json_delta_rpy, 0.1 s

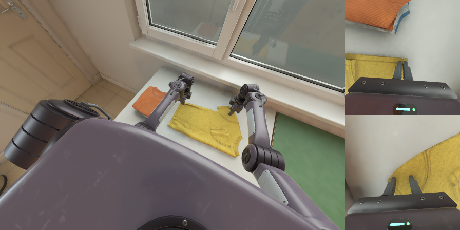R 634 -118 14, 0 0 -100, -100 -6 0, 36. L 540 194 14, 0 0 -100, 100 6 0, 4. Base. Camera 110 32 682, 41 23 -88, 49 -87 0

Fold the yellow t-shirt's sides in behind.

{"right": {"grip": 0.30}, "left": {"grip": 0.05}}
